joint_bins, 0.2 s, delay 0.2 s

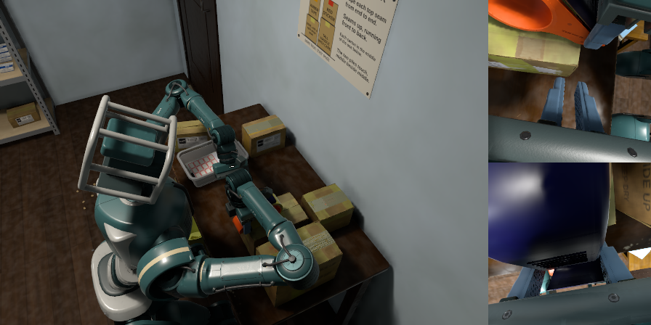R joints 112 32 -93 129 -72 85 -85, 299 -77 910, 3 0 -100, 0 -100 0, 58. L joints 103 45 -91 127 -69 59 -14, 324 26 924, -5 -54 -84, -100 8 1, 14. Torso joints 261. Base. Camera 43 -683 1895, 28 63 -73, 91 -42 -2

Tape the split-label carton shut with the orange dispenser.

127 128 127 128 126 127 128 111 128 128 128 127 128 128 127 34 128 128 128 128
